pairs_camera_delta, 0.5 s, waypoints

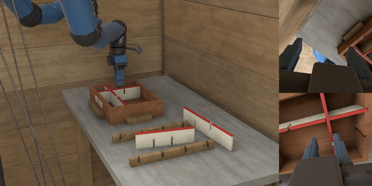R -86 -47 1608, 2 94 35, -32 -32 89, 34. L -216 -219 1753, 2 94 34, 79 19 -59, 94. Base. Camera 601, -2 -94 -34

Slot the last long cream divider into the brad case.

R: position x=+121 y=+31 z=-113 rotation rx=+0.0 ry=+29.8 rz=+10.9 | L: position x=+0 y=+0 z=+0
